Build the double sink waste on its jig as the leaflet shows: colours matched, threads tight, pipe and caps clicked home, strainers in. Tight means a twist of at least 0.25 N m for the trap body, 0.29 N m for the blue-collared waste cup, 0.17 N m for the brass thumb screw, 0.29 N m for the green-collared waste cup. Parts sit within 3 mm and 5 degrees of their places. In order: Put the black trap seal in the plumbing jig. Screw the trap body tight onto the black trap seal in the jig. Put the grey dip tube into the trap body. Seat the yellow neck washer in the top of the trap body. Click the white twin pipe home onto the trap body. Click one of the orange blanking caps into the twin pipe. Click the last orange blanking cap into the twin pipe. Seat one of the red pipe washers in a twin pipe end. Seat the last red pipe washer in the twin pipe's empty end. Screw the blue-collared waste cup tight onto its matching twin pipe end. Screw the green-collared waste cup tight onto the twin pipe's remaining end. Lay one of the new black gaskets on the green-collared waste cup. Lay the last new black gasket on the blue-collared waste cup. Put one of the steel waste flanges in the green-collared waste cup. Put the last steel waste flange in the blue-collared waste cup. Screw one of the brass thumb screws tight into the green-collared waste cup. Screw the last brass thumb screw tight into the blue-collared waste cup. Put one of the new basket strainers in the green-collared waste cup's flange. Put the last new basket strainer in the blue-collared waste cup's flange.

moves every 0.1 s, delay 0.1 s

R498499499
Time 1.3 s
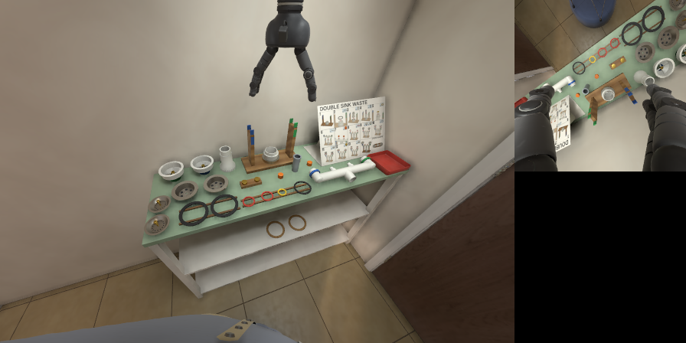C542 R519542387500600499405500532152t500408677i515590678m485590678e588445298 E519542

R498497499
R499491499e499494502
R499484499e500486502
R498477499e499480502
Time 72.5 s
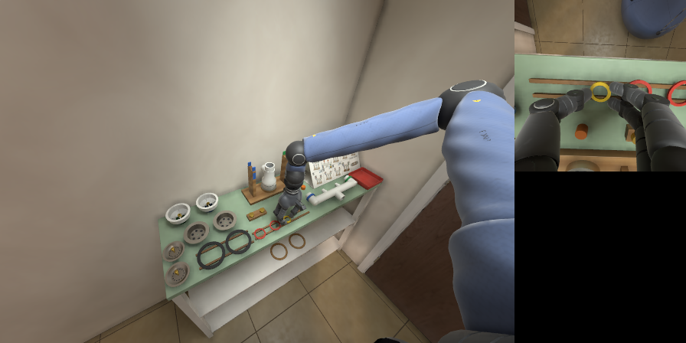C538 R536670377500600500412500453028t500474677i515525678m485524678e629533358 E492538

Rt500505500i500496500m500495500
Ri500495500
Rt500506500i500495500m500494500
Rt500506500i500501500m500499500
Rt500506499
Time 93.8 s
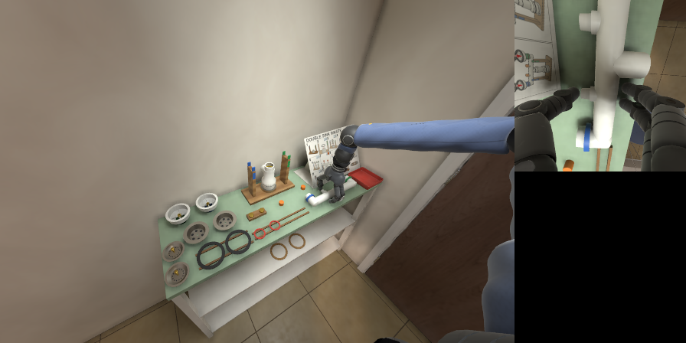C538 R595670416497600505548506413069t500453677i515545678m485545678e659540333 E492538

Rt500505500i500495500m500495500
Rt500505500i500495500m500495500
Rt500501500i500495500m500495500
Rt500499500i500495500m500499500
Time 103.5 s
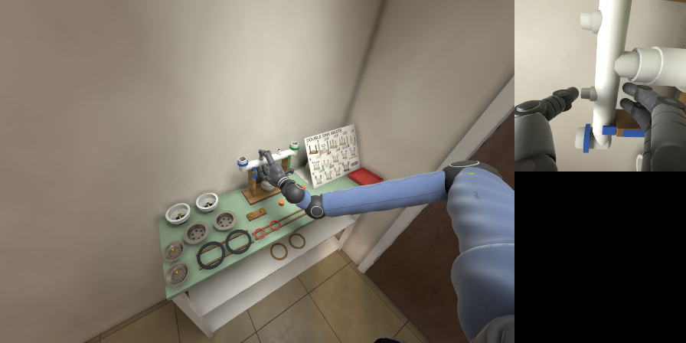C538 R505621424453504588502600497075t500450676i515548679m485548679e650580341 E492538

R507499485t500504500i500496499m500496499e509498492
R514499470t500512500i500488499m500488499e517499484
R518498464498500500500i500488500m500488500
R516499467496500500500t500512500i500488500m500488500
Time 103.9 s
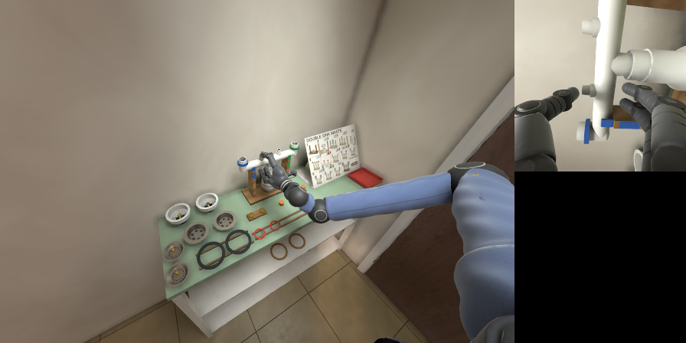C538 R509622416453505588503600496062t500457676i515542678m485542678e655580335 E492538

R514504474489500500500t500511500i500489500m500489500
R512509481482501500500t500508499i500494499m500494499e525466479
R510510487480502500500t500503500i500496500m500497500e521459483
R507509492482502499500t500506499i500495499m500495499e515461488
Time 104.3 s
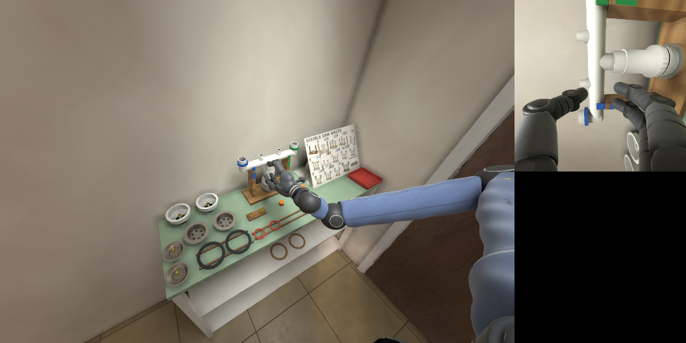C538 R516625406454521586502597477039t500469676i515531678m485531678e663570329 E492538

R506508495483502498500t500499501i500500501m500500501e510460492
R506508496483502498500t500505499i500496499m500496499e505459498
R506509496483502499500t500499501i500500501m500500501e501461502
R506509496482503499500
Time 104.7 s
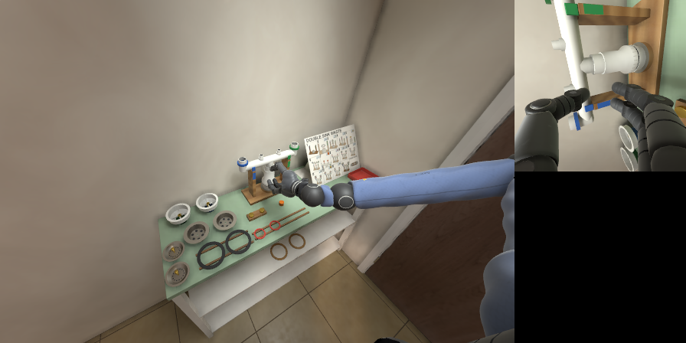C538 R519629404457541581501589455034t500472676i515528678m485528677e665556328 E492538

R505508497481504498500
R505509498480505497500
R505509500479506496500
R505510500479506496500
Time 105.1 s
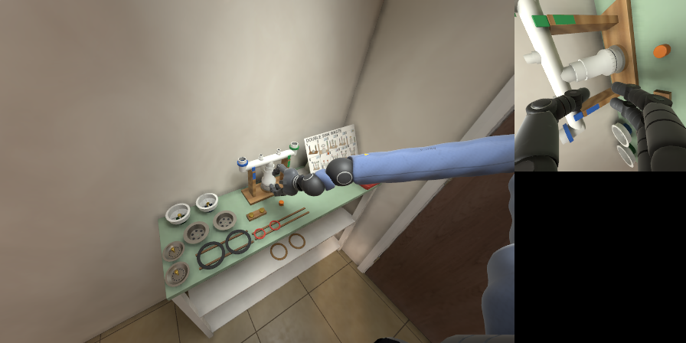C538 R522635403462561570499575434035t500470677i515529678m485529678e659542334 E492538

R505512500477507496500e472467523
R506518501471511493500e460466532
R508523503464515491500e450477539
R509529505461518488500
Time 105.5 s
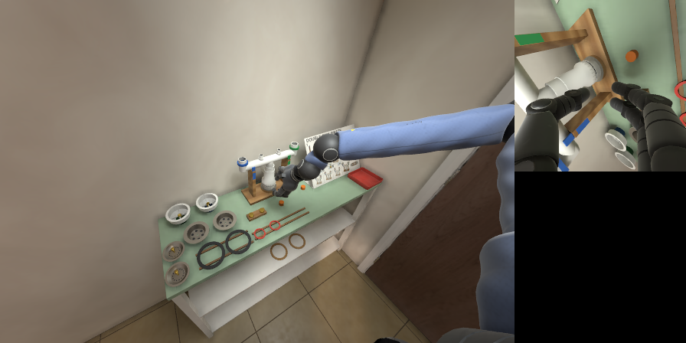C538 R525643403475585546493546411035t500470677i515528678m485529678e644531346 E492538

R511534506462519486500
R509532504470516487500
R507527502481510491500
R505516500491504495500
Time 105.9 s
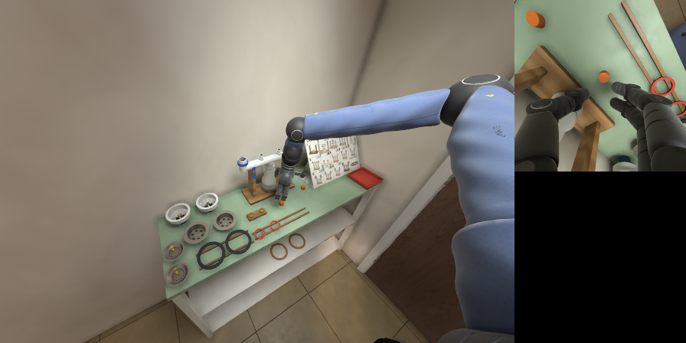C538 R532658404497600504473503404035t500470677i515528678m485529678e625531359 E492538

R502506499
hold
hold
hold
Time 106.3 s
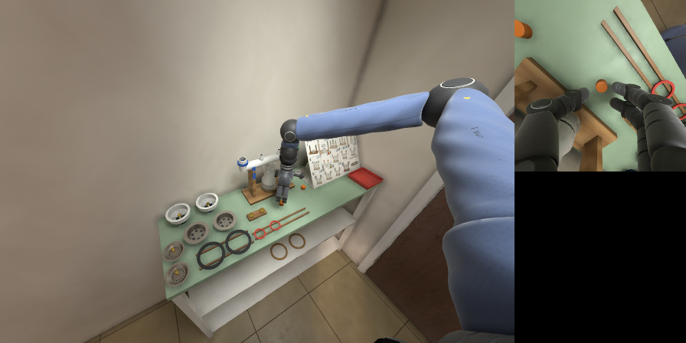C538 R533661404499600499472499404035t500470677i515528678m485529678e622532361 E492538

hold
hold
R499501499e498500501
R499512499
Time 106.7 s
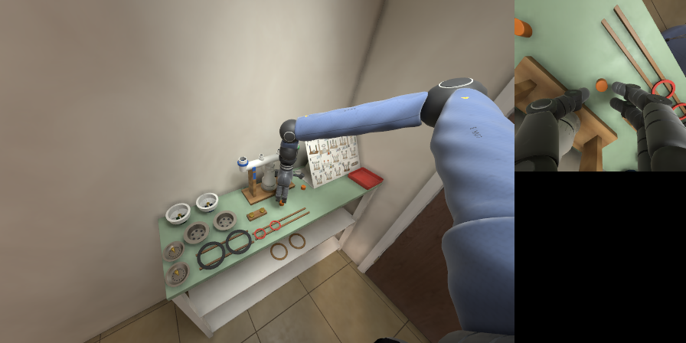C538 R533661404500600499472499404035t500470677i515528678m485529678e622532361 E492538

R499523500501501500500
R500525500
R500518499
R499508498
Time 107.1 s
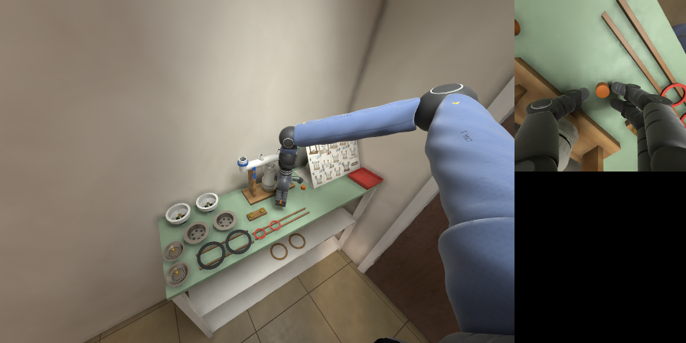C538 R533670405500600500471500404035t500470677i515528678m485529678e621538363 E492538

R499502498
hold
hold
hold
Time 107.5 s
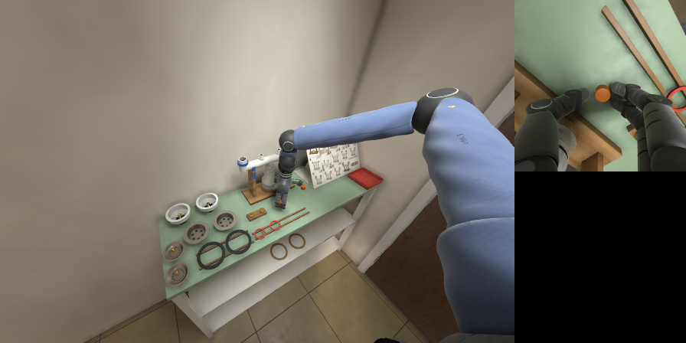C538 R533672404500600500471500404035t500470677i515528678m485529678e621538363 E492538

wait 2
R499498499500500499500t500505500i500494500m500494500
hold
R499498500t500505500i500494500m500494500
Rt500505500i500494500m500494500
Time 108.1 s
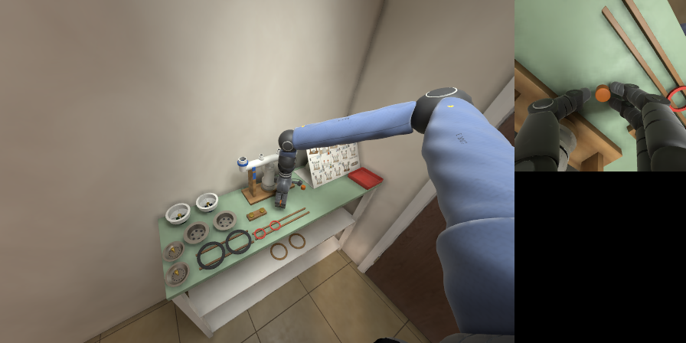C538 R533672404500600500471500404027t500475677i515524679m485524678e620538363 E492538

R499498499t500505500i500494500m500494500
Rt500505500i500494500m500494500
Rt500501500i500494500m500494500
R499497499t500507498i500494498m500495498
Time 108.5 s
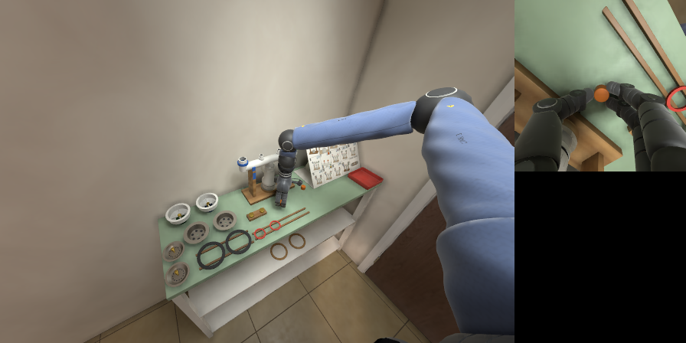C538 R533672405500600500471500404018t500478677i515519679m485519679e620538363 E492538

R499490499t500519492i500486494m500486494
R499480499t500530485i500479490m500479490e501490498
R499465501t500531484i500477489m500478490e501479496
R498452503t500531484i500475488m500478490
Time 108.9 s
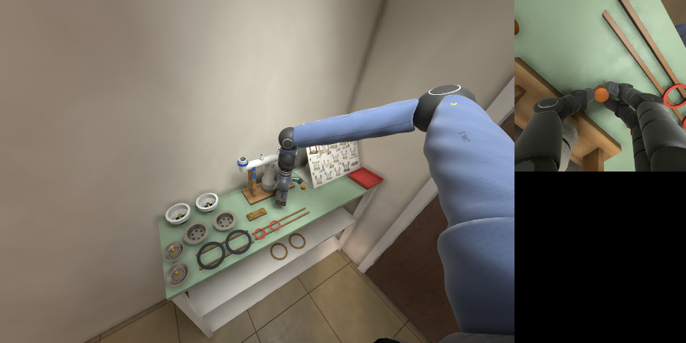C538 R533666404500600500471500404013t500481676i515517678m485516678e621533362 E492538

R498442506
R497438509t500530485
R496437511e496468494
R495437513e491467495
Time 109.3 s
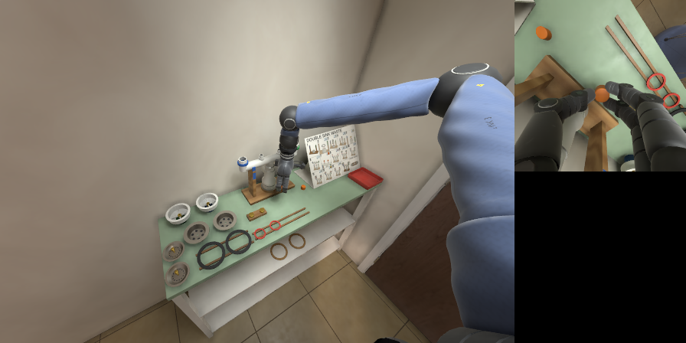C538 R532642408500600501471500404013t500481676i515517678m485516677e622519358 E492538

R495438515e490469495
R494442516e487471496
R493449516e482463495
R493458516e476458494
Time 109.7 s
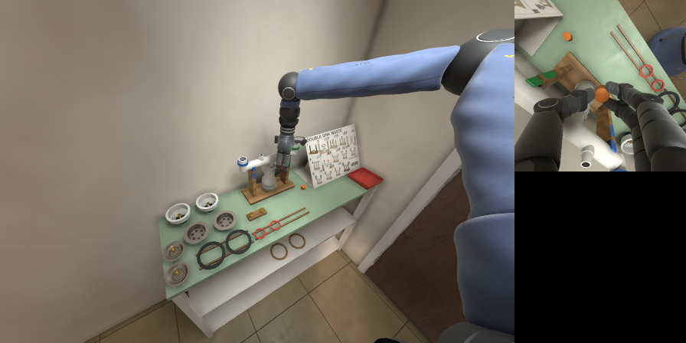C538 R530616415500600500471500404013t500481676i515517678m485516677e617504356 E492538

R493467518e475463495
R493475520e477478500
R493482522
R492490524
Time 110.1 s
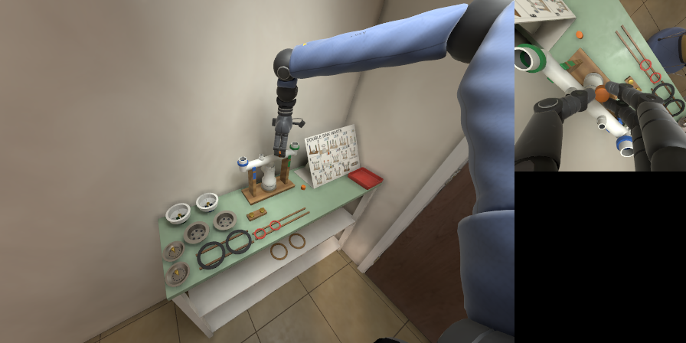C538 R528604424500600500471500404013t500481676i515517678m485516677e607492355 E492538

R492498528
R490503530
R491505526
R493505519
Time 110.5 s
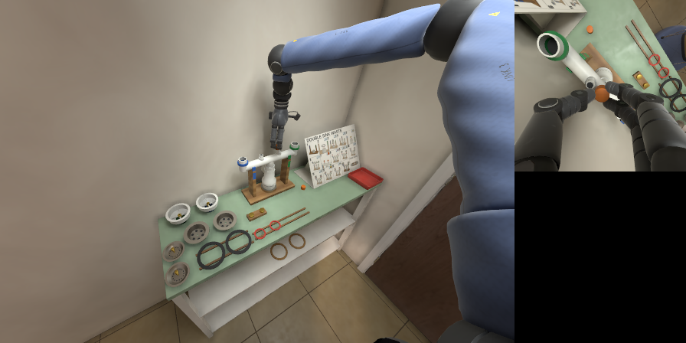C538 R524604437500600499471499404013t500481676i515517678m485516677e597495360 E492538

R497502510
hold
hold
hold
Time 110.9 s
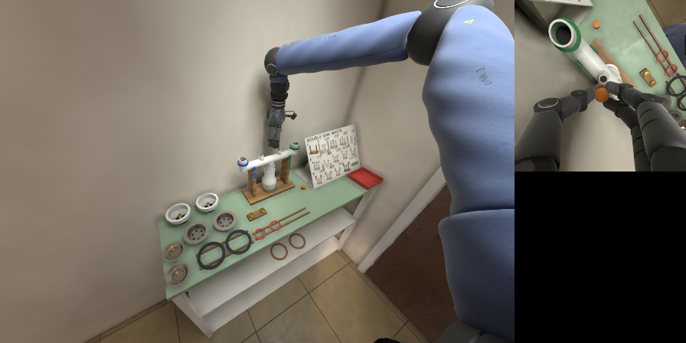C538 R523605441500600500471500404013t500481676i515517678m485516677e595496360 E492538

hold
hold
hold
hold
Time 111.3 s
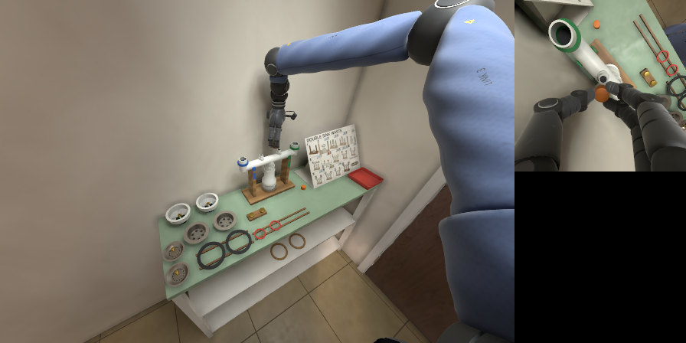C538 R523605441500600500471500404013t500481676i515517678m485516677e595496361 E492538

hold
R501499497
R503499497
R504499497500499499500
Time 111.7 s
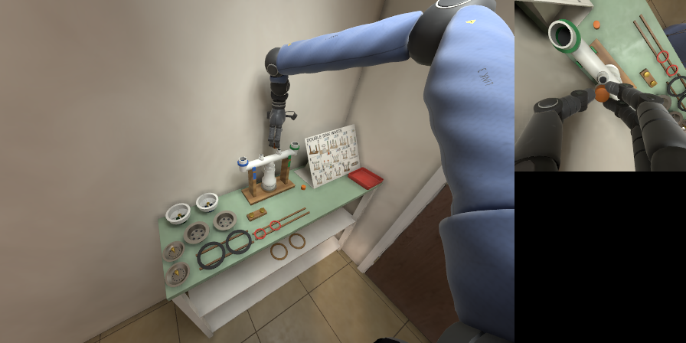C538 R524605440500600500471500404013t500481676i515517678m485516677e596496360 E492538

R504499496e497499501
R503499496500500498500
R503499497
R504499497
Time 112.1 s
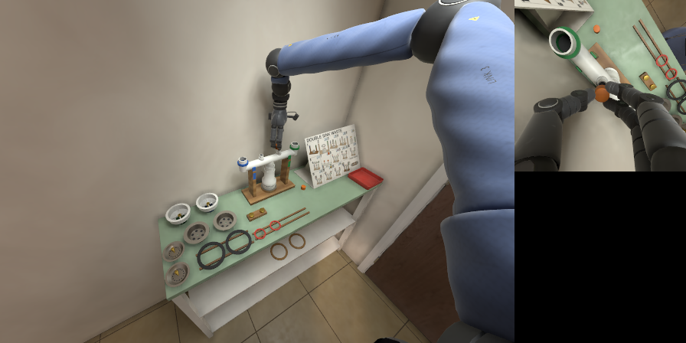C538 R526606439502600500472501404013t500481676i515517678m485516677e596495360 E492538

R505500497500500499500
R503501497
R501502497500500499500
R500503498
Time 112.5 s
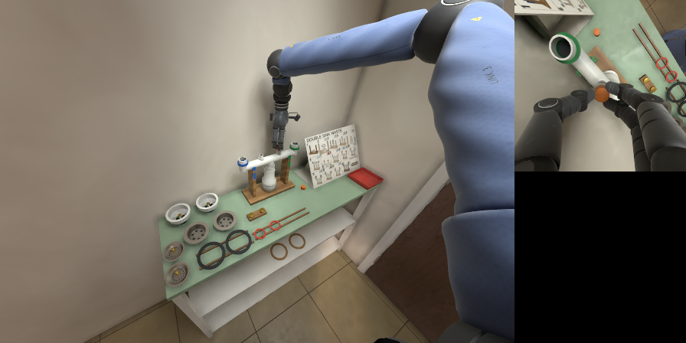C538 R528607439503600500471501404013t500481676i515517678m485516677e597495360 E492538

R499504498
R499504498
R499504499
R499504499
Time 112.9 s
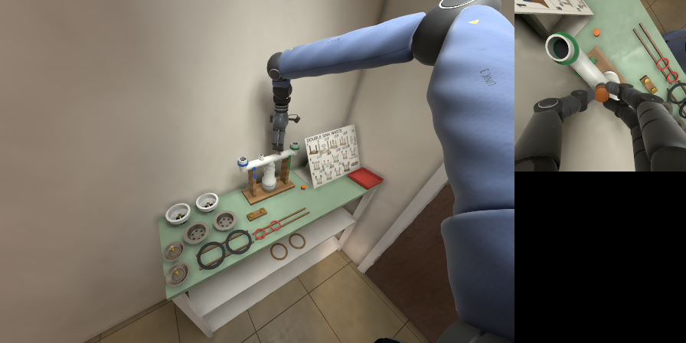C538 R528609439504600500471501404013t500481676i515517678m485516677e597496360 E492538

R499504499
R499504498
R499504498
R499504499
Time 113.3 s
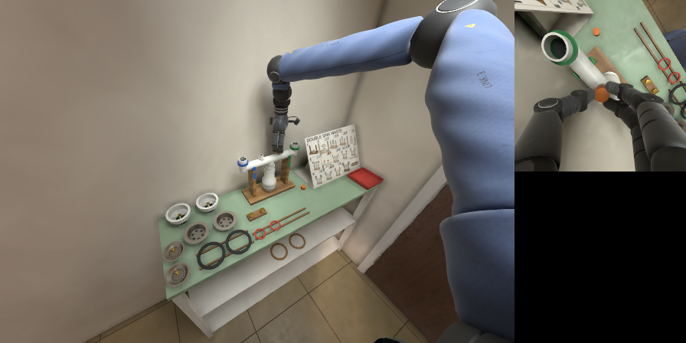C538 R528611439504600500471501404013t500481676i515517678m485516677e597497361 E492538

R499506499
R499508499i500474488m500479492
R499509499
R499499499i500476489m500477490
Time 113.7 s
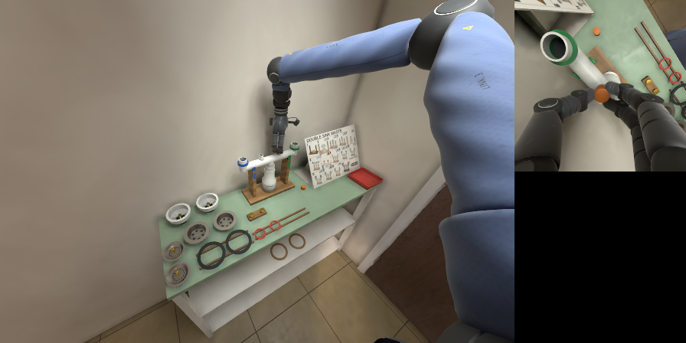C538 R528612440504600500471501404012t500481676i515517677m485516677e597498362 E492538

hold
hold
hold
hold
hold
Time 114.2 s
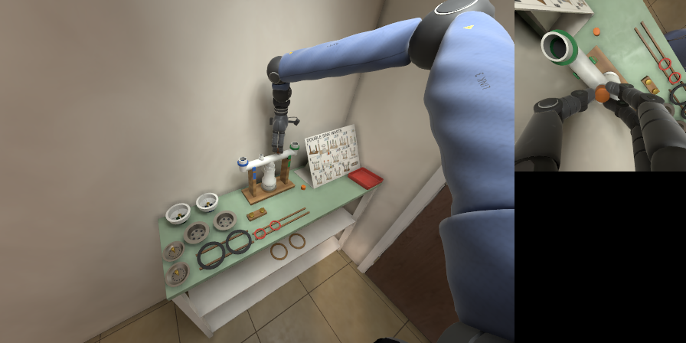C538 R528611439504600500471501404013t500481676i515518678m485516678e597498361 E492538

R499497498501500500500
R499495498501501499500
R499494498
R498493498
hold
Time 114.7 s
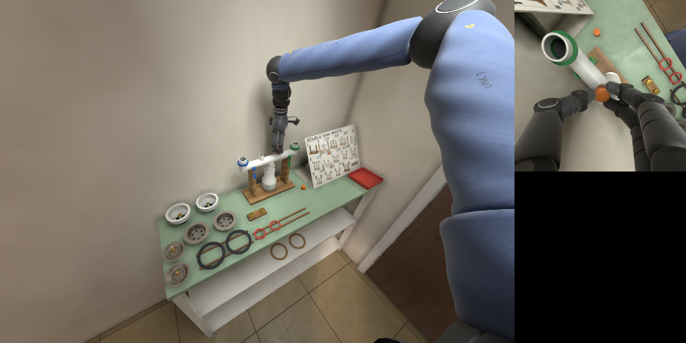C538 R528611439505600500471502404013t500481676i515518678m485516678e597497360 E492538

hold
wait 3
R499497498t500516493i500487495m500488495
R499499498t500501500i500499500m500499500
R499499499t500499500i500501500m500501500
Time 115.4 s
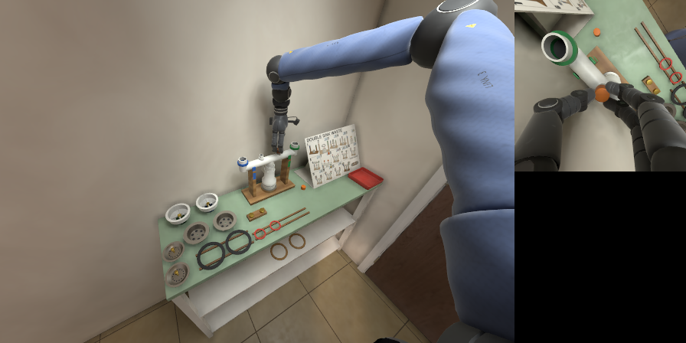C538 R528611438505600501471502404014t500480676i515518678m485516678e597497360 E492538

Rt500498500i500503500m500503500
R499500499t500497499i500504499m500504499
Rt500492500i500508500m500510500
Rt500491500i500509500m500512500
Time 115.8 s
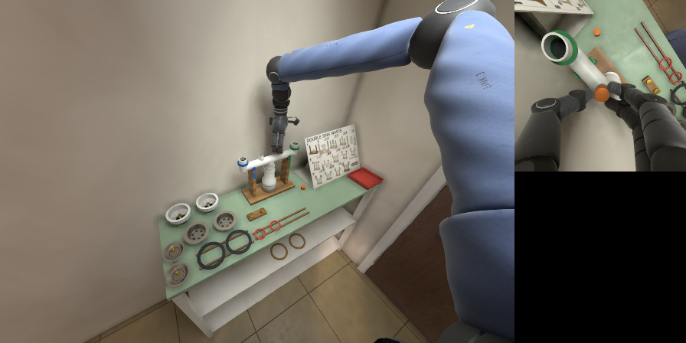C538 R528611439505600501471502404024t500476676i515523678m485521678e597498361 E492538

Rt500494500m500509500
Rt500498500i500503500m500503500
hold
R499496498i500499500
R499486498
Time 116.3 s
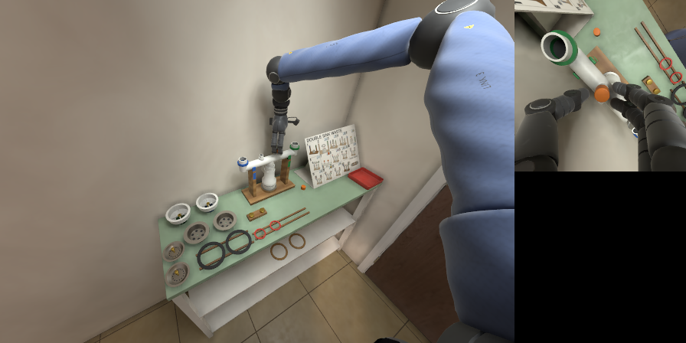C538 R528611439505600501471502404036t500470676i515529678m485529678e597497361 E492538

R500476498
R505474494500498500500e504488493
R512480490500497500500e508483489
R522487485500496500500e515481484
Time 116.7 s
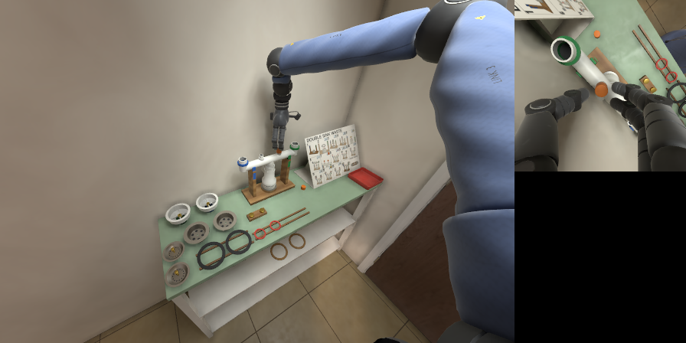C538 R530603437504600501472502404036t500470676i515528678m485529678e600491357 E492538

R531493481500495500500e525488483
R535501480499493501500e533498484
R536508480499492501500
R535516482499490500500
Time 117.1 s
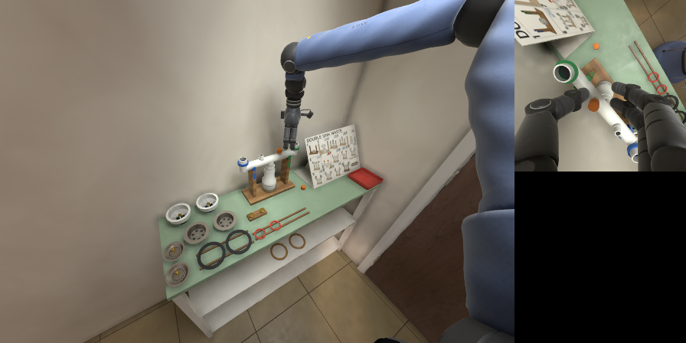C538 R543602430503600501481501402036t500470676i515528678m485529678e613488349 E492538

R532521484499489500500e534519492
R528526487499489500500
R524530491499489500500
R520532495500488501500
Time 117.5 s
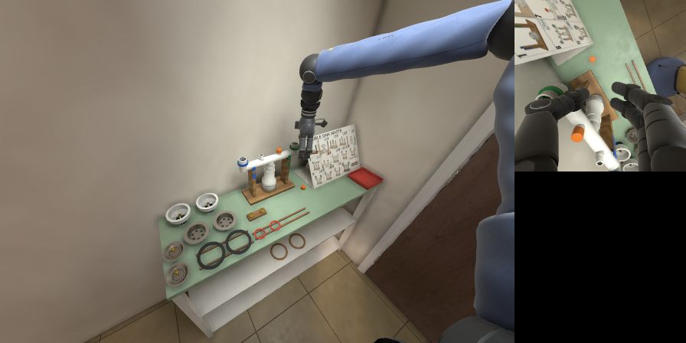C538 R557612424503600500497500400036t500470676i515528678m485529678e625495346 E492538

R518536498500487501500
R515540502500487501500e512530507
R512543506500487500500e512542511
R509547509500486501500e507542513
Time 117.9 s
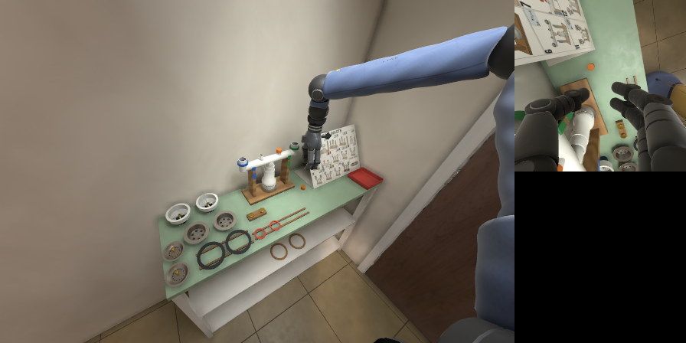C538 R564629425501600500517500401036t500470676i515528678m485529678e631508348 E492538

R507549512500486501500
R504548514501488501500
R502546515501490500500
R501536512501493500500e493529513
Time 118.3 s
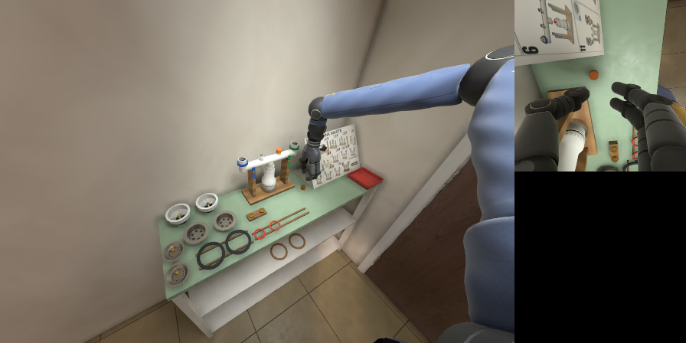C538 R567651430500600499535499406036t500470676i515528678m485529678e628520354 E492538

R499524509e499529508
R500511504
hold
hold
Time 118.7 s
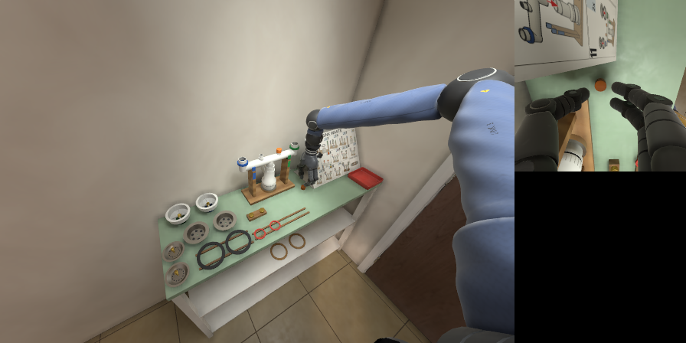C538 R568661434500600499540499408036t500470676i515528678m485529678e628527356 E492538

hold
hold
hold
hold
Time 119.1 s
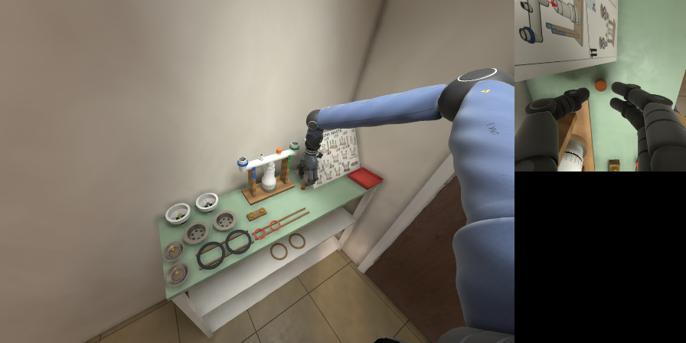C538 R568661434500600500539500408036t500470676i515528678m485529678e628527356 E492538

hold
R499506500e501516503
R499515501e502525504
R499520500e500526505
R499518500e497518505
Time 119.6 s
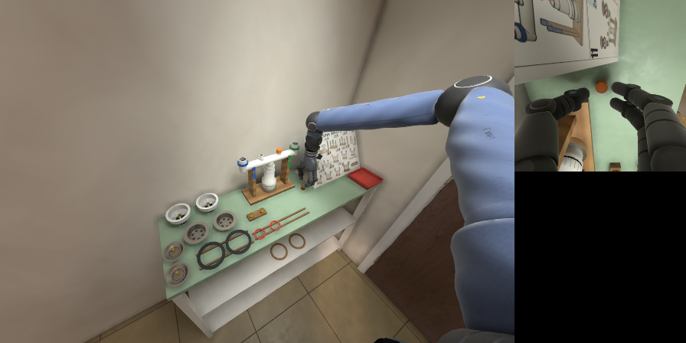C538 R567665435500600500540500408036t500470676i515528678m485529678e629534357 E492538

R499515499
R499510499
R499504499
R499500499
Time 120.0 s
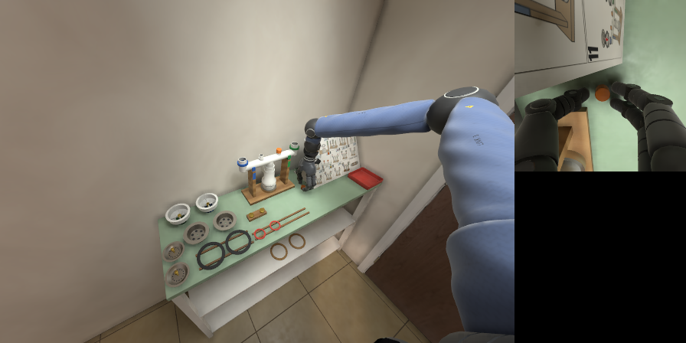C538 R567672435500600499539499408036t500470676i515528678m485529678e628537358 E492538

hold
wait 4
R499498499500499500500t500504500i500495500m500496500
hold
Rt500504500i500495500m500496500
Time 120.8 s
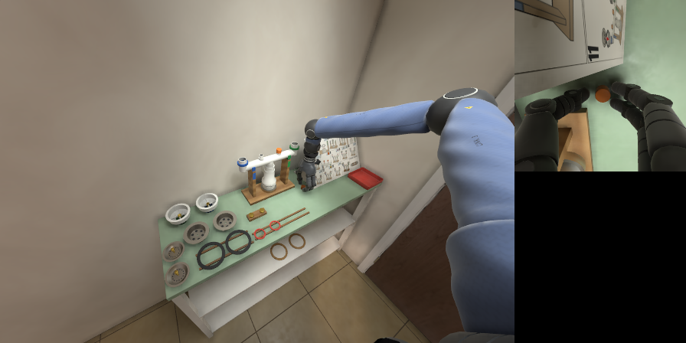C538 R567672435500600500540500408032t500472676i515526678m485527678e628537358 E492538

Rt500504500i500495500m500496500
Rt500504500i500495500m500496500
Rt500504500i500495500m500496500
Rt500504500i500495500m500496500
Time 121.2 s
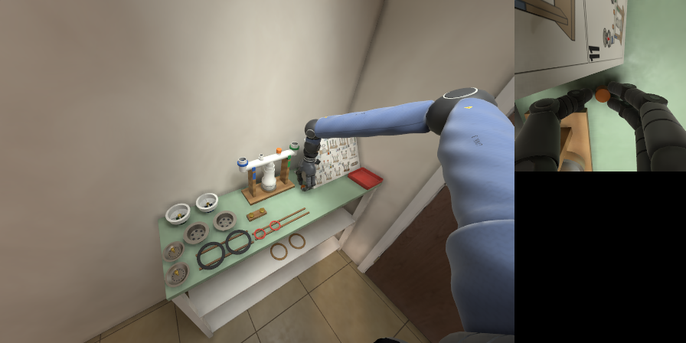C538 R567672435500600500540500408022t500477676i515520678m485522678e628537358 E492538

R500497499t500504500i500495500m500496500
R500489499t500499500i500498500m500501500
R499480498t500510496i500491496m500492497
R497471493t500522490i500483492m500484493
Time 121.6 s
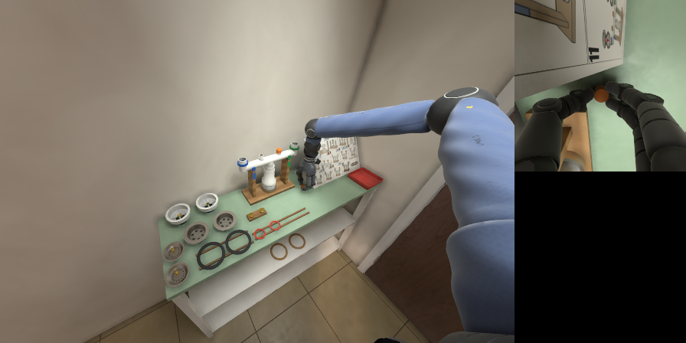C538 R568669435500600500540500408019t500478677i515518679m485521678e629535357 E492538

R494466486t500530485i500477489m500477490
R489457477e509480490
R484451471m500477491e508475489
R481449471e505474490
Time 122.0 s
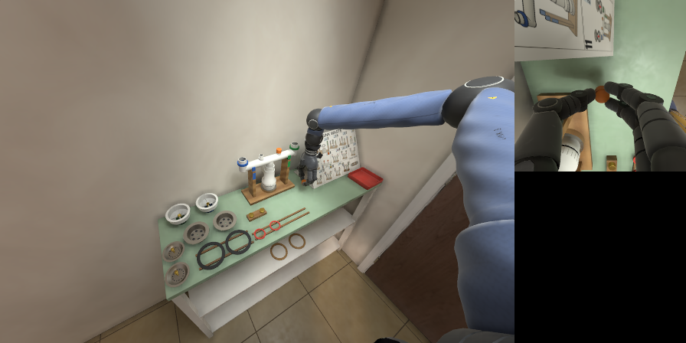C538 R564653428500600501540501408013t500482675i515516677m485519677e634526352 E492538

R478452473
R475455478
R473457482e490478500
R470459486e481466501
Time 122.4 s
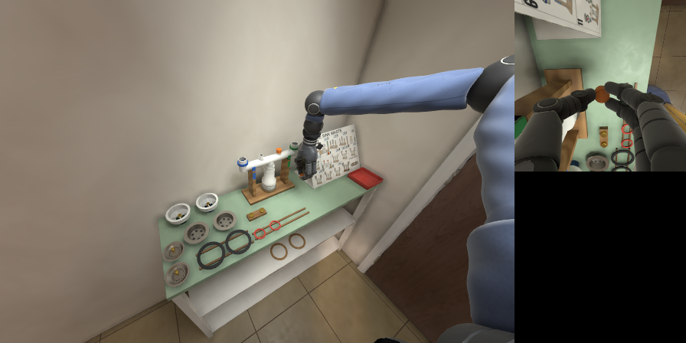C538 R555634418500600501540501408013t500482675i515516677m485519677e634515350 E492538

R468461490e477466502
R466463494e476475505
R465465497e475480507
R463468502e467471506
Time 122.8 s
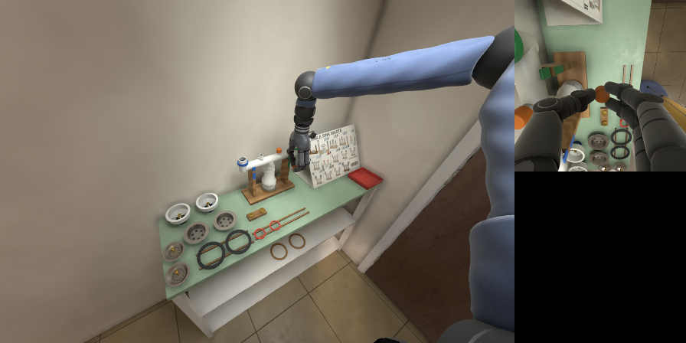C538 R542617415500600500540500408013t500482675i515516677m485519677e624502351 E492538

R462472505e463472507
R459475508e463482510
R458479510e463490513
R457484512e461495514
